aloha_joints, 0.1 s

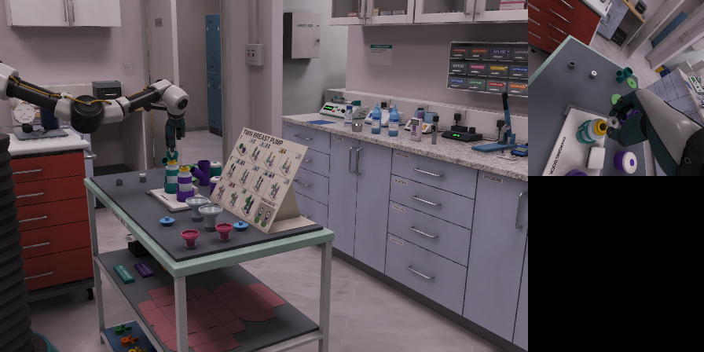R joints 31 59 64 80 -84 -55, 452 -590 200, -1 -1 -100, 82 57 -1, 17, tips 15 31 125, 24 63 125, 6 63 126, -10 42 57, -22 42 52. Torso joints 427. Base. Camera -1286 -1572 613, 91 32 -26, 33 -94 0
[0.534, 1.032, 1.119, 1.396, -1.469, -0.959, 0.17, 0.015, 0.031, 0.125, 0.024, 0.063, 0.125, 0.006, 0.063, 0.126, -0.010, 0.042, 0.057, -0.022, 0.042, 0.052, 0.427, 0.000, 0.000, 0.000]

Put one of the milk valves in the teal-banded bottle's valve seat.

[0.525, 1.038, 1.130, 1.404, -1.466, -0.953, 0.02, 0.016, 0.040, 0.122, 0.023, 0.060, 0.124, 0.006, 0.059, 0.124, -0.010, 0.042, 0.056, -0.021, 0.042, 0.052, 0.428, 0.000, 0.000, 0.000]
